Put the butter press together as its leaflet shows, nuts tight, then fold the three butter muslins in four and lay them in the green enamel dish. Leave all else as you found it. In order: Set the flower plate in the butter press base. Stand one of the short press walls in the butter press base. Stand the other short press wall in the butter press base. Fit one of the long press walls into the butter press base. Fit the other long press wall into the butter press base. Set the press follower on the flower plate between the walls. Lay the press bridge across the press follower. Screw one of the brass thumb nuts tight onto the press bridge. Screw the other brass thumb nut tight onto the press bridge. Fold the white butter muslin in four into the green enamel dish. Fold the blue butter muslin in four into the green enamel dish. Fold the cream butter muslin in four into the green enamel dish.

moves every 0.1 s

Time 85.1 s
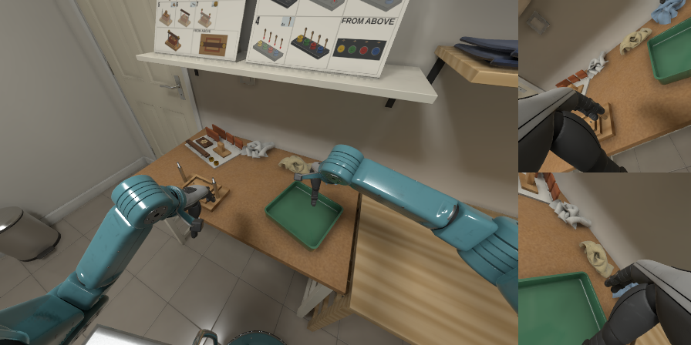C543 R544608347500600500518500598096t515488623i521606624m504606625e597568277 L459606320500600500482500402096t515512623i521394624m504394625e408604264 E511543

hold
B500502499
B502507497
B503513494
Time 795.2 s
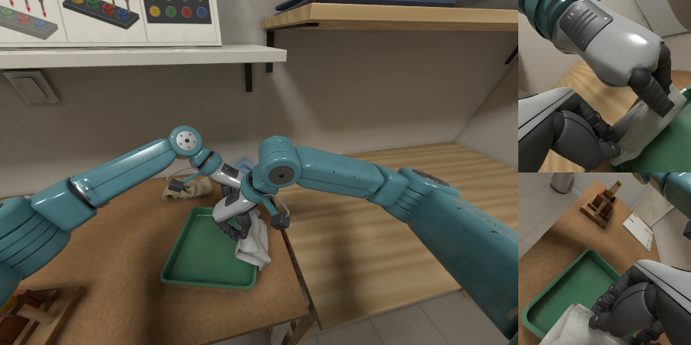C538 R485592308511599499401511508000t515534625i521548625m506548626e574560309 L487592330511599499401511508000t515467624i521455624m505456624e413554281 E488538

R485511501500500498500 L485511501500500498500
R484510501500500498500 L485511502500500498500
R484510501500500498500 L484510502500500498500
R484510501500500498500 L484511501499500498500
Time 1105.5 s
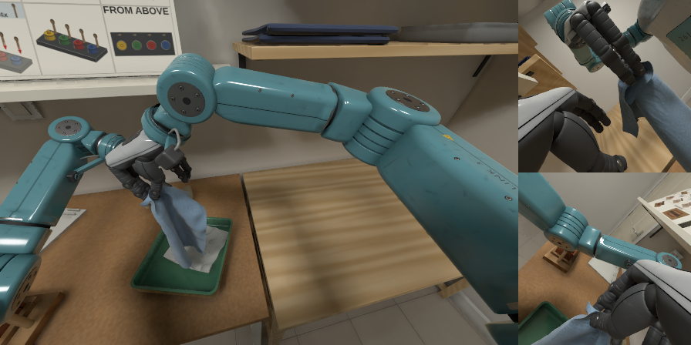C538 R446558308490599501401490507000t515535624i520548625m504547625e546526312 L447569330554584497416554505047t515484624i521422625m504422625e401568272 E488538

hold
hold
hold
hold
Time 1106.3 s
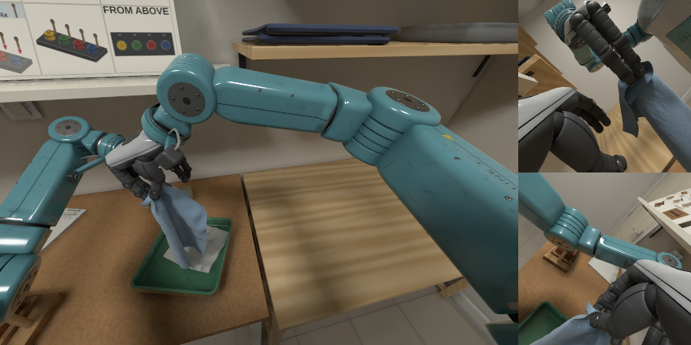C538 R446558308490599501401490507000t515535624i520548625m504547625e546526312 L447569330554584497416554505047t515484624i521422625m504422625e401568272 E488538

hold
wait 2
L500501500499500500500t500503500i500497500m500497500
R500500499500499500500 L500502500498501501500t500506500i500494500m500494500
R500500499500498500500 L501502500497501502500m500495500
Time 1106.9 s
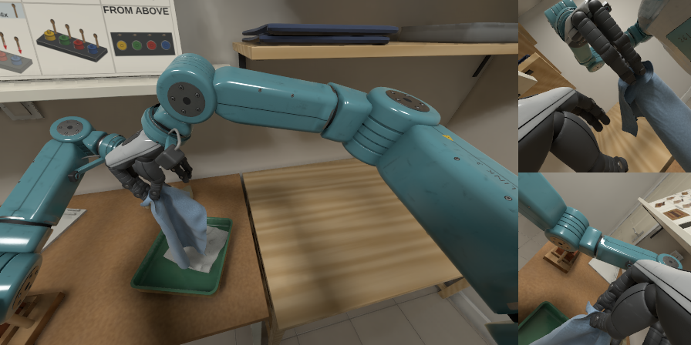C538 R446558308490599501401490506000t515535624i520548625m504547625e546526312 L448570330553584495416554505054t515488624i521418625m504418625e402568272 E488538

R500500499500498500500 L501502499497500502500
R500500498500497500500 L500502498496500503500
R500500497500497500500 L499502498495501503500
R500500497500496500500 L500502499494501503500
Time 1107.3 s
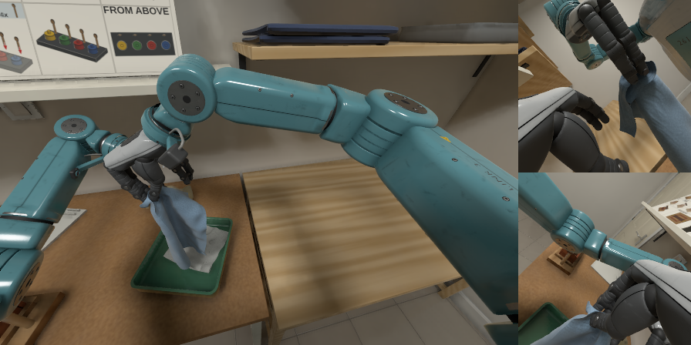C538 R446558307490599500401490502000t515535624i520548625m504547625e546527312 L447571329550586489414551502058t515490624i521416625m504417625e402567273 E488538

R500501497500496500500 L500503499494501504500
R500501497500496500500 L500503498494501504500
R500500497500495500500 L500503498493501504500
R500500497500495500500 L500504498493501504500
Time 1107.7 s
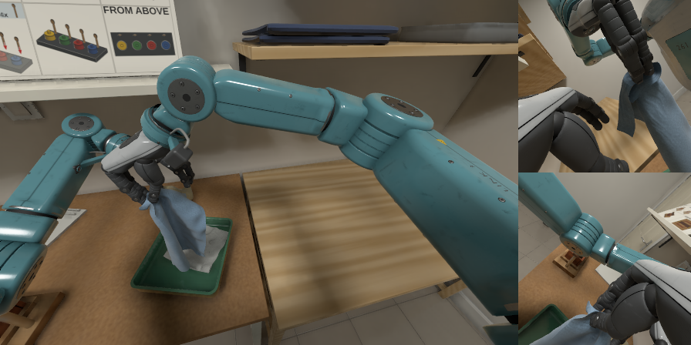C538 R446558306490599500401490495000t515535624i520548624m504547625e546528312 L447572328545587480411545498058t515490624i521416625m504417625e403565275 E488538

R500500497500495500500 L500503498494501504500
R499500497500496500500 L500503498494501504500
R499500497500496500500 L500503498493501504500
R500501497500496500500 L500504498493501504500
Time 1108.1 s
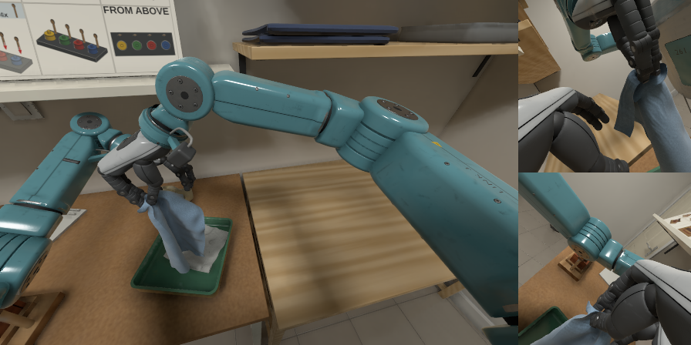C538 R446558304490599499401490488000t515535624i520548624m504547625e545529312 L447573327539587471408540496058t515490624i521416625m504417625e405563277 E488538

R500501497500495500500 L500504498494501504500e501493503
R500500497500495500500 L501503498494500504500e500492503
R500500497500496500500 L500503498493500504500
R500500497500496500500 L500503498493501504500
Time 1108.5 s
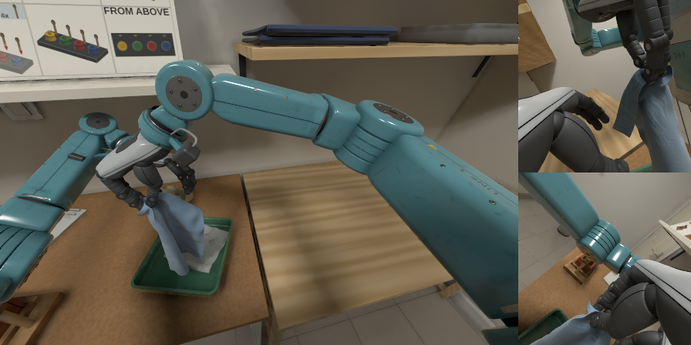C538 R446558303490599498402490482000t515535624i520548624m504547625e544530312 L447575326534586462406534493058t515490624i521416625m504417625e406560278 E488538

R500500497500496500500 L500504498493501505500
R499500497500495500500 L500504498494501504500
R499501496500495500500 L500504498494501504500e502493504
R500501496500496500500 L500503499493501504500e503490504
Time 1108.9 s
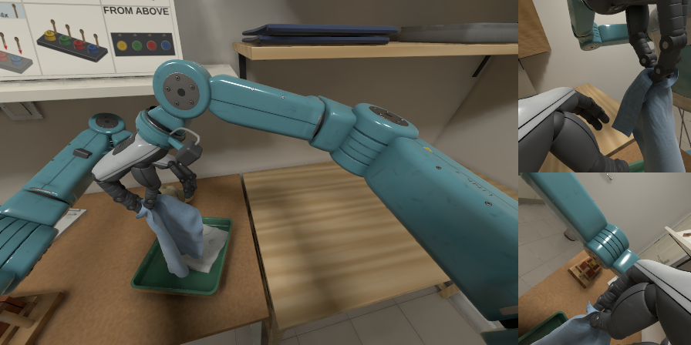C538 R446558302490599498404490475000t515535624i520548624m504547625e543531312 L447577325528584453404527491058t515490624i521416625m504417625e408558280 E488538

R500500497500496500500 L500503499493501504500
R500500497500495500500 L501503498494501504500
R500500497500495500500 L500504497494501504500
R499500497500496500500 L500504498494500504500
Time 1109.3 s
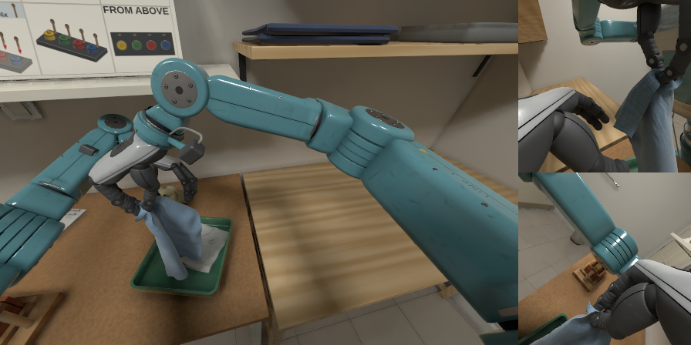C538 R446558300490599497406489469000t515536624i520548624m504547625e542532312 L446578323523580445403521490058t515490624i521416625m504417625e411555281 E488538

R500500498500497500500 L500503499495500504500
R500500498500497500500 L500503499495501503500e505492503
R500500498500497500500 L500502499496501502500
L500502499
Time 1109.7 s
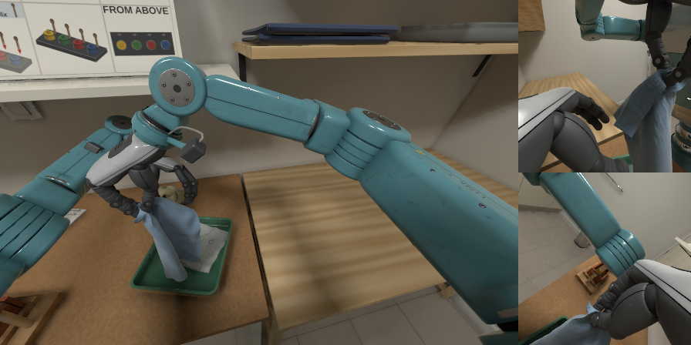C538 R446558299490599497407490465000t514536624i520548624m504547625e541533312 L446579323519577440402516490058t515490624i521416625m504417625e413553283 E488538

R500500499500499500500 L500501499498500501500
hold
hold
hold
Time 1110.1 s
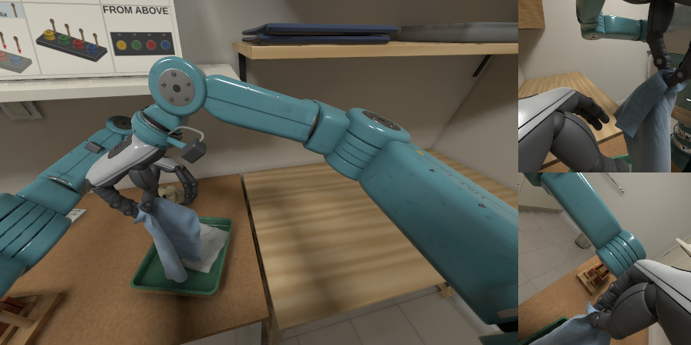C538 R446558299490599497407489464000t514536624i520548624m504547625e541533312 L446579323518577438402515489058t515490624i521416625m504417625e413553283 E488538

hold
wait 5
L500499499
L500498497e493499497
L501496494
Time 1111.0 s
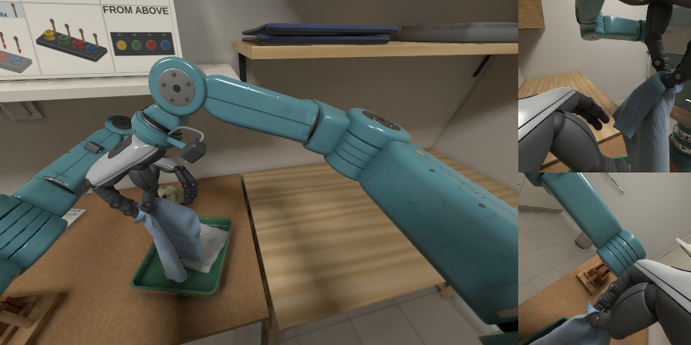C538 R446558299490599497407489464000t514536624i520548624m504547625e541533312 L446578322518577438402515489058t515490624i521416625m504417625e412553282 E488538

L501494493
L500493492
L500492492
L500493492
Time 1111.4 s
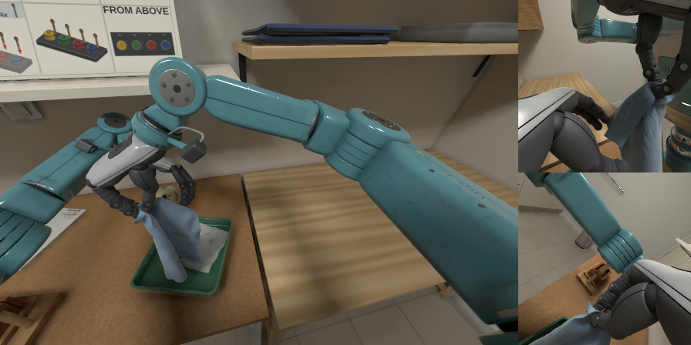C538 R446558299490599497407489464000t514536624i520548624m504547625e541533312 L447575318518577439402515489058t515490624i521416625m504417625e407554280 E488538

L500493492
L501493492
L500493492
L500493492
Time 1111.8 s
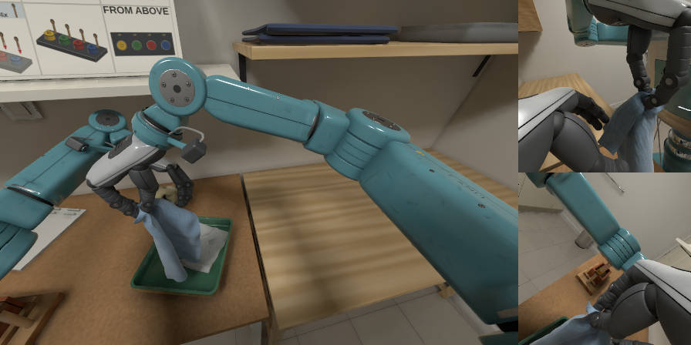C538 R446558299490599497407489464000t514536624i520548624m504547625e541533312 L447572315518577439402515489058t515490624i521416625m504417625e403555277 E488538

L500494492
L501495494
L500496496
hold
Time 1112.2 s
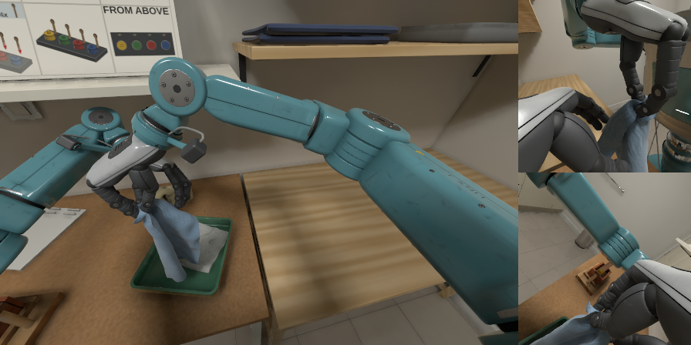C538 R446558299490599497407489464000t514536624i520548624m504547625e541533312 L447570313518577439402515489058t515490624i521416625m504417625e401556276 E488538

hold
hold
hold
hold
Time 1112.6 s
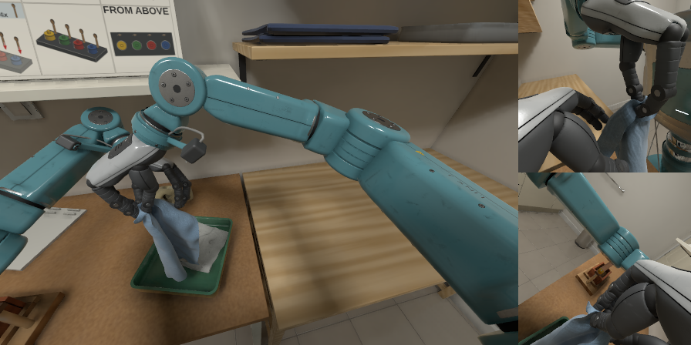C538 R446558299490599497407490464000t514536624i520548624m504547625e541533312 L447570313518577438402515489058t515490624i521416625m504417625e400556276 E488538

hold
hold
hold
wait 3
Lt500496500i500503500m500503500
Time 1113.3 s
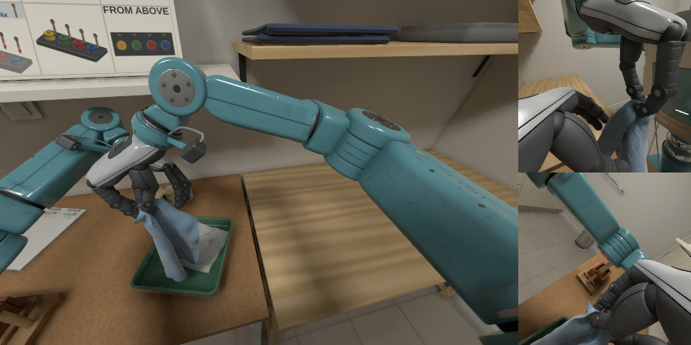C538 R446558299490599497407490464000t514536624i520548624m504547625e541533312 L447570313518577438402515489058t515490624i521416625m504417625e400556276 E488538

Lt500493500i500506500m500505500
Lm500505500
Lt500495500i500505500m500505500
Lt500496500i500505500m500505500
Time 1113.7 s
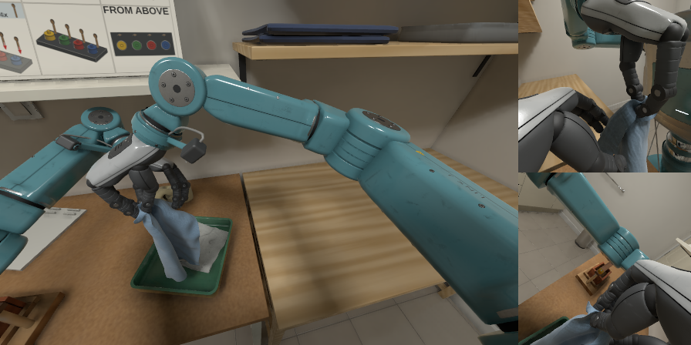C538 R446558299490599497407490464000t514536624i520548624m504547625e541533312 L447570313518577438402515489045t515483624i521423625m504423625e400556276 E488538

Lm500505500
Lt500497500i500504500m500505500
Lt500496500i500504500m500505500
Li500504500m500505500
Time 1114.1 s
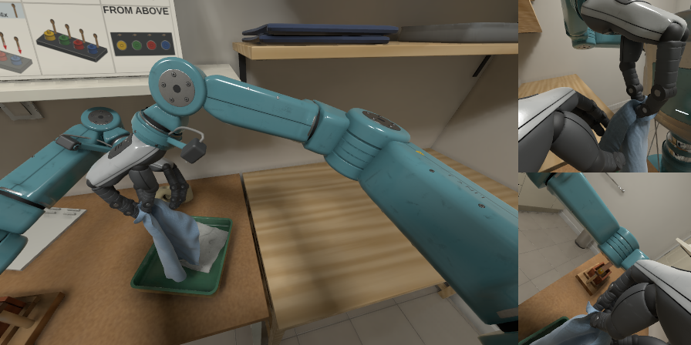C538 R446558299490599497407490464000t514536624i520548624m504547625e541533312 L447570313518577438402515489035t515479624i521428625m504429625e400556276 E488538

Lt500496500i500504500m500505500
Lt500496500i500504500m500505500
Lt500496500i500504500m500505500
Lt500496500i500504500m500505500
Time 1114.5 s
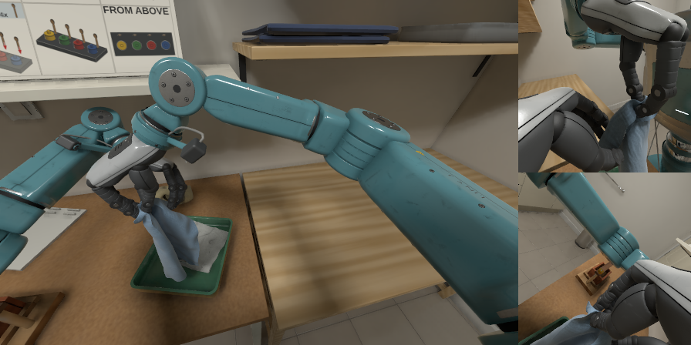C538 R446558299490599497407490464000t514536624i520548624m504547625e541533312 L447570313518577438402515489025t515475624i521433625m504435625e400556276 E488538

Lt500496500i500504500m500505500
Lt500496500i500504500m500505500
Lt500495500i500504500m500505500
Li500504500m500505500
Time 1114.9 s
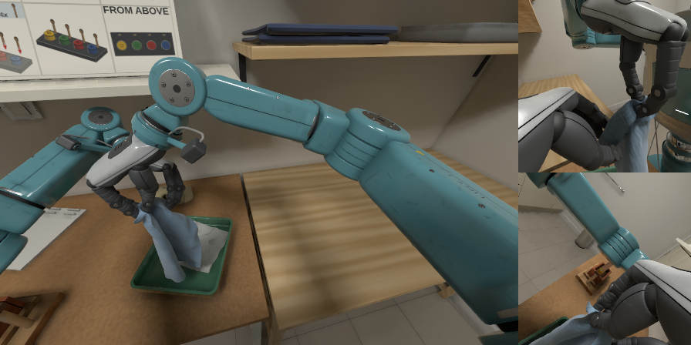C538 R446558299490599497407490464000t514536624i520548624m504547625e541533312 L447570313518577438402515489015t515470624i521438625m504442625e400556276 E488538

Lt500496500i500504500m500505500
Lt500495500i500504500m500505500
Lt500495500i500505500m500505500
Lt500495500i500505500m500506500
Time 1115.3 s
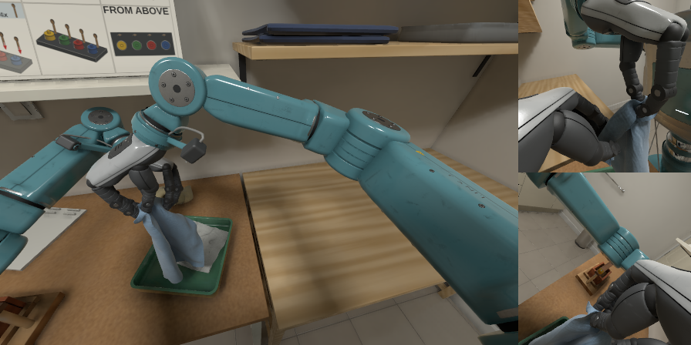C538 R446558299490599497407490464000t514536624i520548624m504547625e541533312 L447570313518577438402515489004t515464624i521443625m504448626e400556276 E488538

Lt500495500i500505500m500506500
Lt500495500i500505500m500505500
Lt500494500i500506500m500504499
Li500507499
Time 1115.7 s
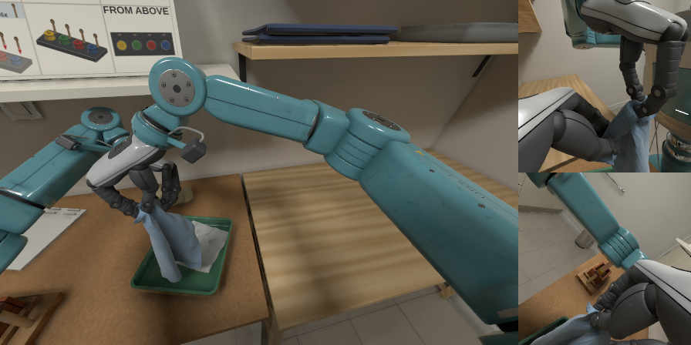C538 R446558299490599497407490464000t514536624i520548624m504547625e541533312 L447570313518577438402515489001t515464626i522446627m504451627e400556276 E488538

Lt500494498
Lt501483494i499510496m501507496
Lt502471488i498517492m501511494
Lt504463483i497522489m501513492
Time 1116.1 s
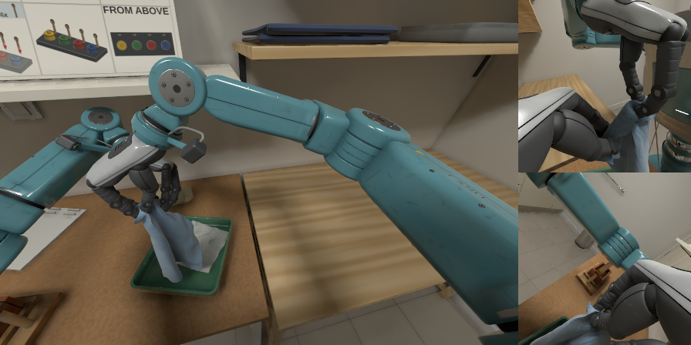C538 R446558299490599497407490464000t514536624i520548624m504547625e541533312 L447570313518577438402515489000t514463625i518448626m504451627e400556276 E488538

hold
Lt505465484
hold
hold
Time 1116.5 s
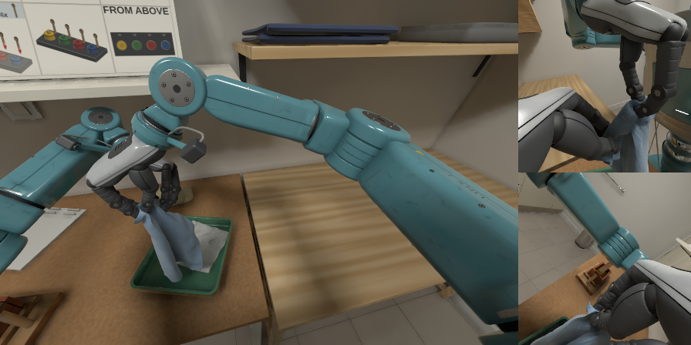C538 R446558299490599497407490464000t514536624i520548624m504547625e541533312 L447570313518577438402515489000t516463626i521448626m505450627e400556276 E488538

hold
hold
hold
hold
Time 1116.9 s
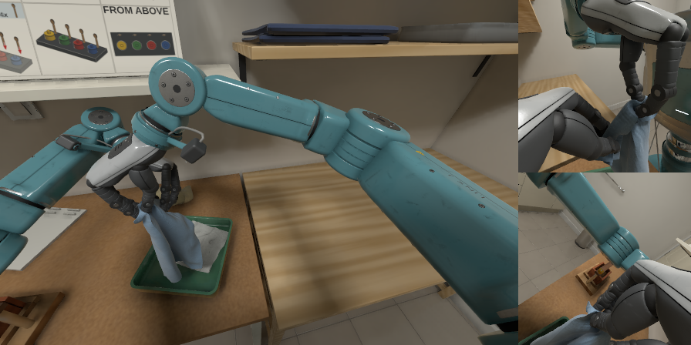C538 R446558299490599497407490464000t514536624i520548624m504547625e541533312 L447570313518577438402515489000t516463626i521448626m505450627e400556276 E488538

hold
hold
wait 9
R500501500 L501500501501500500500
R500501501500501500500 L501500501502500499500
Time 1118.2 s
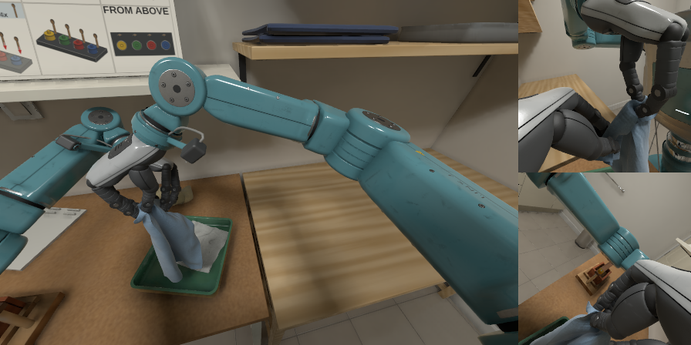C538 R446558299490599497407490464000t514536624i520548624m504547625e541533312 L447570313518577439402515489000t516463626i521448626m505450627e401556276 E488538

R501502501500502499500 L501500502503500498500
R501502501500502499500 L500501502503500498500
R501503501500503500500 L501500503504499497500
R502503502500503500500 L502500504505499496500
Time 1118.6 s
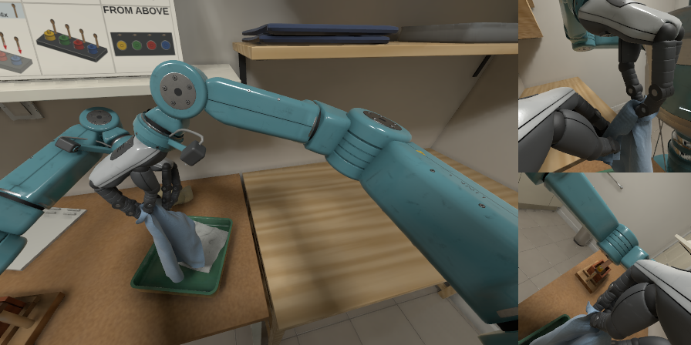C538 R446559300491600497406490467000t514536624i520548624m504547625e541533312 L447571314521579443402519490000t516463626i521448626m505450627e400556275 E488538

R502504503500504500500 L502500504506499496500
R502504503500504499500 L502500504506499496500
R503504502500504499500 L501500504506499496500
R503503502500504500500 L501500505507499496500
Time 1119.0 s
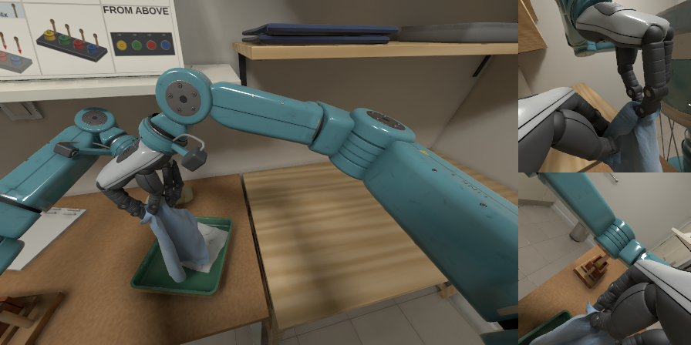C538 R447561301491600497404491473000t515536624i520548624m504547625e543533312 L448571316527582450404525490000t516463626i521448626m505450627e399557274 E488538

R502503503500505500500 L502499505507499495500
R502504503500505499500 L502499504507499495500
R502504503500504499500e504495500 L502499504506499496500
R502503503500504500500 L502499504506499496500
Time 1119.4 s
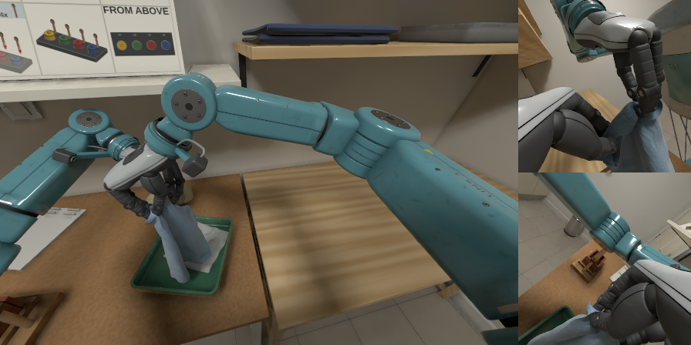C538 R448563302492600498403492479000t515536624i520548624m504547625e545533313 L449571318533585459406532492000t516463626i521448626m505450627e398559273 E488538

R502502503500504500500 L502499505507499495500
R503503503500504499500 L501499505507499495500
R502502503500505499500 L501499505507499496500
R502502503500505499500 L502498504506499496500
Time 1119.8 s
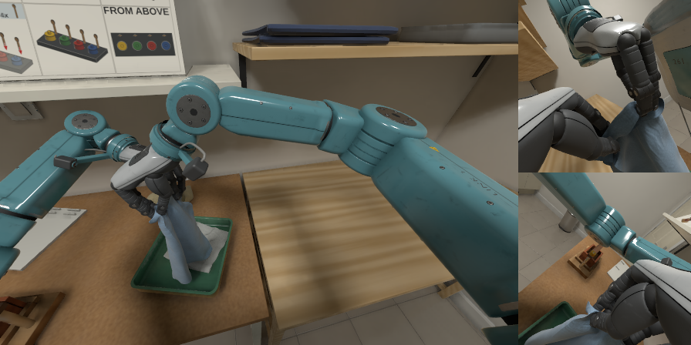C538 R449564303493600498401493486000t515536624i520548624m504547625e547532313 L450570321539586468408539494000t516463626i521448626m505450627e397561272 E488538

R503502503500504500500 L502497504506499496500
R503502503500504500500 L502497504507500495500
R502501503500505499500 L502497504507499495500
R502500503500505499500 L502496504506499495500
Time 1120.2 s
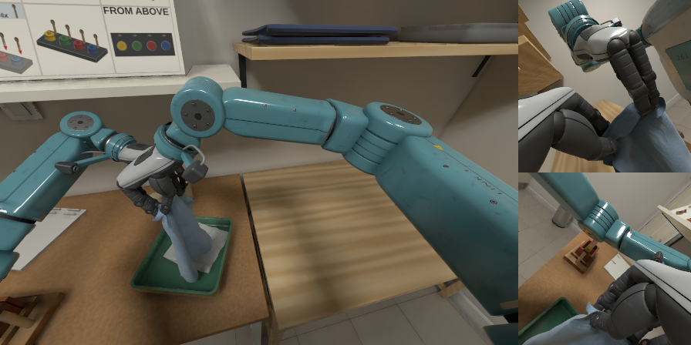C538 R450565305493600499401493493000t515536624i520548624m504547625e548531313 L451569323545586477411546497000t516462626i521447626m505451627e397562271 E488538

R502500502500504499500 L501496504506499496500
R502501503500504500500t504530487 L502497505507499496500
R502501503501504500500 L502497505507499496500e497501498
R503501502500504499500 L502496504506499495500
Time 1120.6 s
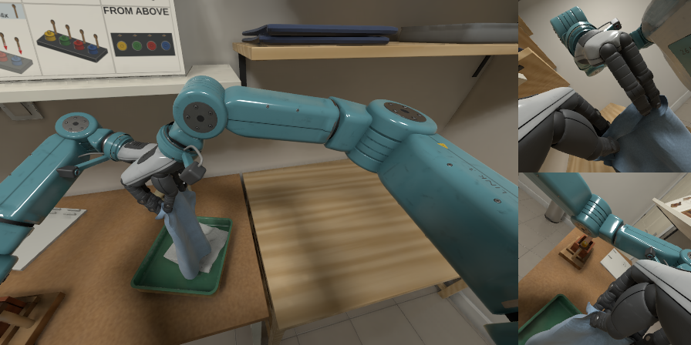C538 R451565306494600500400494499000t515536624i520548625m504547625e549530313 L452568325551585486414551501000t516462626i521447626m505451626e396563270 E488538

R503501502500504499500 L501495504506499496500
R502501502500504500500 L501496504505499496500
R501500502500503500500 L502497503504500497500
R501500501500503499500 L502498502504500497500
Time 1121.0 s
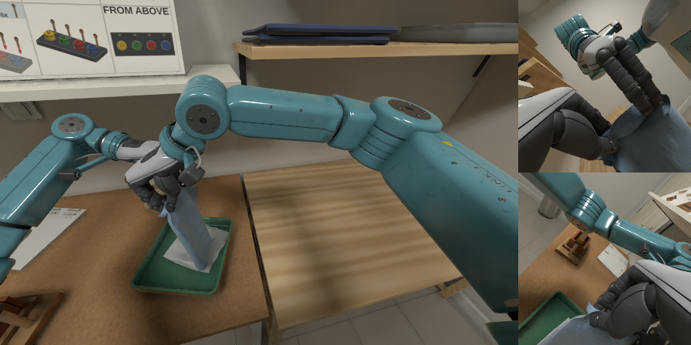C538 R452565307494600500400494504000t515536624i520548625m504547625e550529313 L453566327556583493417556504000t516462626i521447626m505451626e396564270 E488538

R501500501 L501498502503500498500
R501500500500501500500 L500498502502499499500
hold
hold
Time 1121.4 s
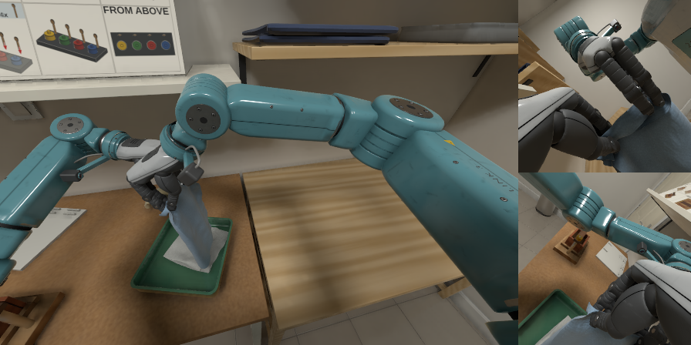C538 R453565308495600500400495506000t515536624i520548625m504547625e550529313 L454565327557582497418557505000t516462626i521447626m505451626e396565269 E488538

hold
hold
hold
hold
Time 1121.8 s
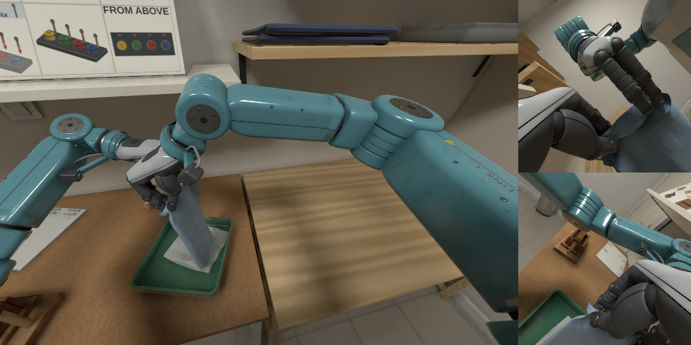C538 R453565308495600500400495506000t515536624i520548625m504547625e550529313 L454565327557582497418557505000t516462626i521447626m505451626e396565269 E488538

hold
hold
hold
hold
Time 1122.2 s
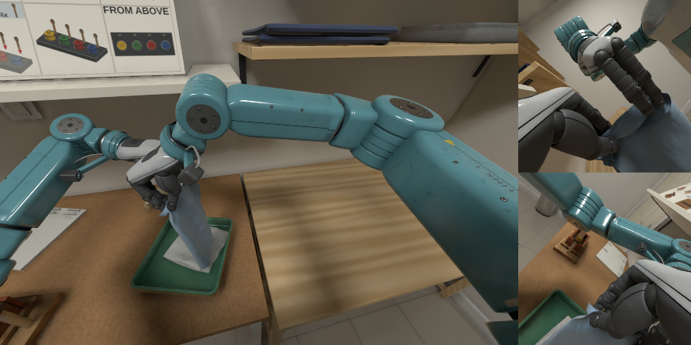C538 R453565308495600500400495506000t515536624i520548625m504547625e550529313 L454565327557582497418557505000t516462626i521447626m505451626e396565269 E488538

hold
hold
hold
hold
R501500500 L501500500
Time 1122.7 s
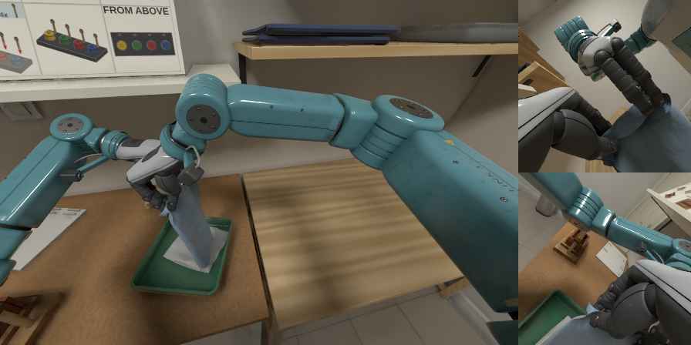C538 R453565308495600500400495506000t515536624i520548625m504547625e550529313 L454565327557582497418557505000t516462626i521447626m505451626e396565269 E488538

R503500500 L502500500
R505500499 L504500499
R506500499 L506499499
R507500499500501500500 L507499500
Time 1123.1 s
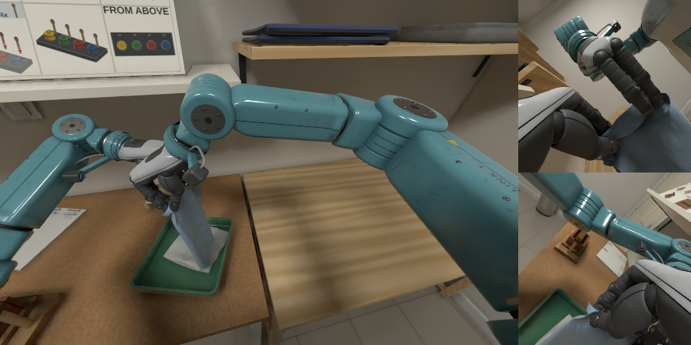C538 R454565307495600500400495506000t515536624i520548625m504547625e552529313 L455565327557582497418557505000t516462626i521447626m505451626e396565269 E488538

R508500499 L508499500
R509500499 L509499499
R509500499 L508500499
R509500499 L508500500
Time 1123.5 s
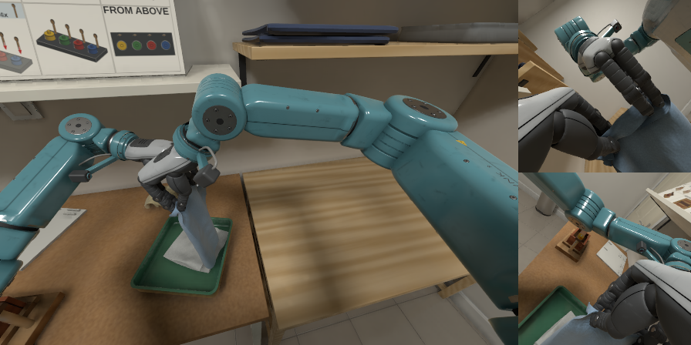C538 R458565307495600501400495507000t515536624i520548625m504547625e556529313 L459565327557582497418557505000t516462626i521447626m505451626e397566270 E488538

R509500499 L508500500
R509500500 L509500499500501500500
R509501499e510499500 L509500499
R509501499e510496499 L508500500
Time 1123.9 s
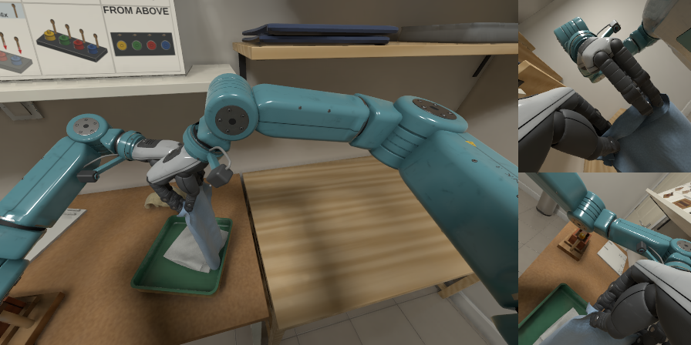C538 R462565307495600501400495507000t515536624i520548625m504547625e559529313 L463565326557582496418557506000t516462626i521447626m505451626e398566271 E488538

R509500499e509497499 L508499500
R509500499e509501500 L509499499
R509501499 L509501499
R508500500 L507500500
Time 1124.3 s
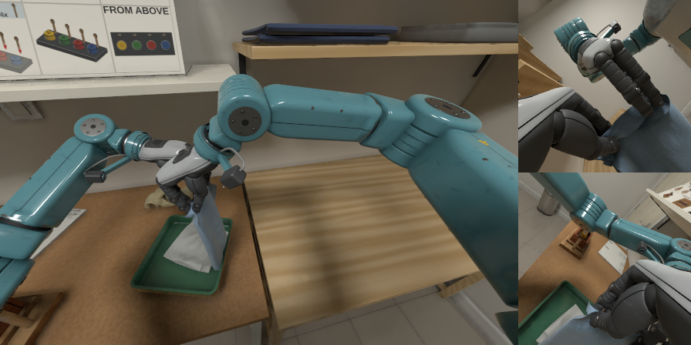C538 R466565306495600501400495507000t515536624i520548625m504547625e563529313 L466565326557582496418557506000t516462626i521447626m505451626e400567271 E488538

R507500500 L506499500
R505501499 L505500500
R504501499 L504501500
hold
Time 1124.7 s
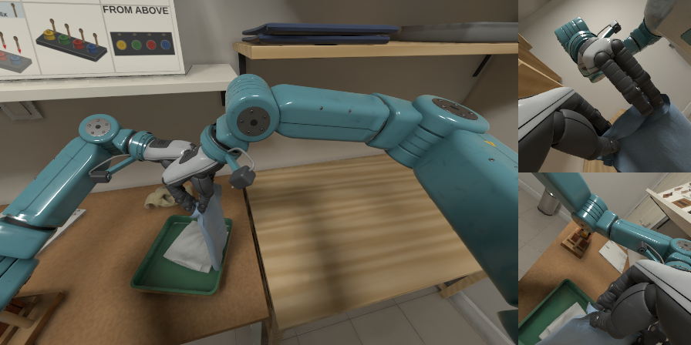C538 R468565306495600501400495507000t515536624i520548625m504547625e566529313 L469565326557582496418557506000t516462626i521447626m505451626e400567272 E488538

hold
hold
hold
R497501500 L497501501
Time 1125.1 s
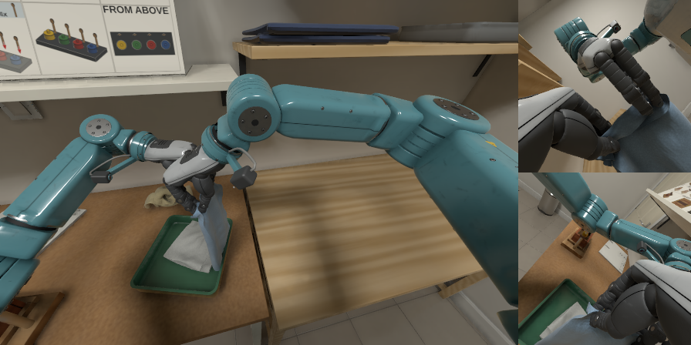C538 R468565306495600501400495507000t515536624i520548625m504547625e566529313 L469565326557582496418557506000t516462626i521447626m505451626e400567272 E488538

R495503500 L495503501
R492506501499500499500 L492505501500499501500
R489508501 L489507501
R486510501 L486509502500500502500e494497496
